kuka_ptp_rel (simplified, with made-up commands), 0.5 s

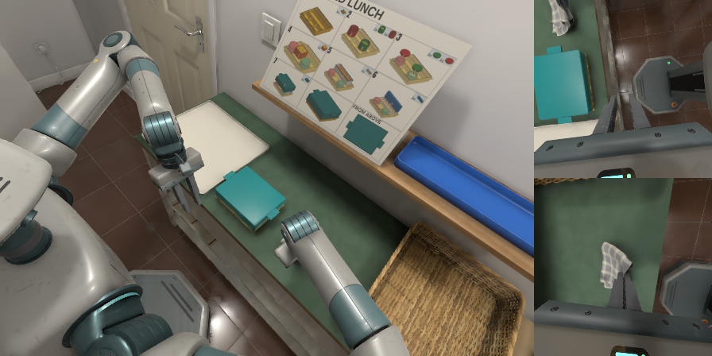R joints 124 60 -121 132 -93 74 -14, 505 -311 61, 25 -3 -97, -97 9 -25, 2. L joints 108 25 -84 136 106 -75 22, 362 2 131, 0 -24 -97, -100 -1 0, 28. Torso joints 543. Base. Camera 171 -380 825, 49 34 -80, 68 -72 11

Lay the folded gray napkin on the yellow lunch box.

R: PTP_REL {A1 2.38, A2 0.84, A3 1.65, A4 0.74, A5 -0.72, A6 0.69, A7 -1.37}
R: GRIP(0.6)
L: PTP_REL {A1 0.03, A2 0.01, A3 0.02, A4 0.09, A5 -0.01, A6 0.02, A7 0.08}
